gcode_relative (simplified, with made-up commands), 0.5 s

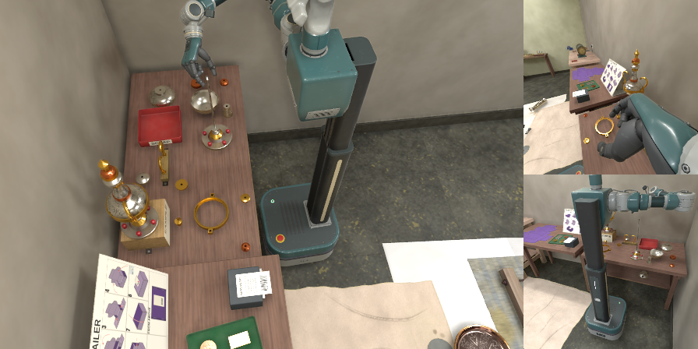R 369 -151 1176, -42 49 -76, 66 74 11, 34, tips 15 14 124, 15 80 126, 6 44 74, -10 40 66, -21 39 59. Base. Camera 351 858 2165, -9 -51 -86, -99 17 0

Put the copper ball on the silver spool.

G91 G1 X-1.3 Y117.8 Z-7.5 A-0.1 B-2.6 C7.0 S34.4
